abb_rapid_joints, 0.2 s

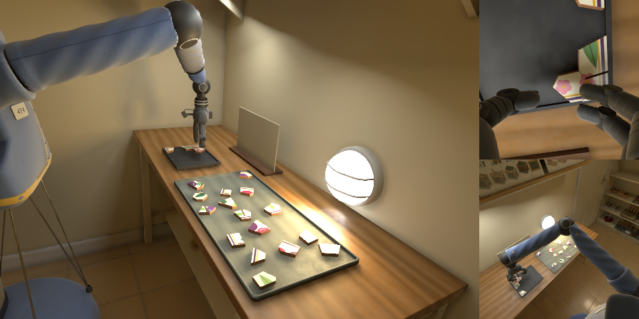R joints 111 -5 -113 84 -67 23 94, 745 241 55, 1 0 -100, 8 100 0, 48, tips 0 -36 159, 15 35 161, -15 35 161. Torso joints 515. Base. Camera 473 -1061 519, 31 87 -37, 95 -31 7
MoveAbsJ [110.8,-5.0,-113.1,83.6,-67.3,22.7,93.7], vmax, fine, tool0;
g_MoveTo 48.4;
Set_thumb [0.0,-36.1,159.0];
Set_index [15.2,34.8,160.6];
Set_middle [-15.2,34.7,160.6];
Set_torso [515.4];
Set_base [0.0,0.0,0.0];

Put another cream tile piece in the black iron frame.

MoveAbsJ [111.4,0.6,-112.7,88.7,-68.1,21.2,99.1], vmax, fine, tool0;
g_MoveTo 49.0;
Set_thumb [0.0,-35.9,159.1];
Set_index [15.2,35.0,160.1];
Set_middle [-15.2,34.9,160.0];
Set_torso [516.5];
Set_base [0.0,0.1,0.0];
